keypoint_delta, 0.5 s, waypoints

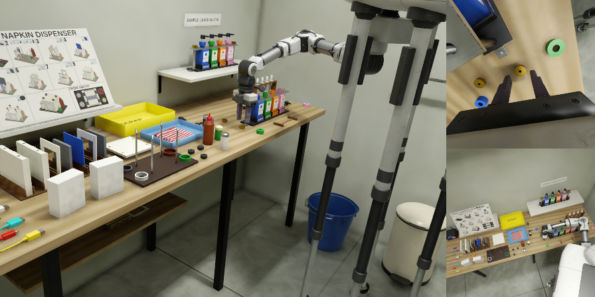R 129 531 1683, 0 100 0, 64 0 -76, 39. Base. Camera 581, 3 38 93, 100 -8 0

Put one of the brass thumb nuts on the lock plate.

R500519503511501505491500491 B500500500
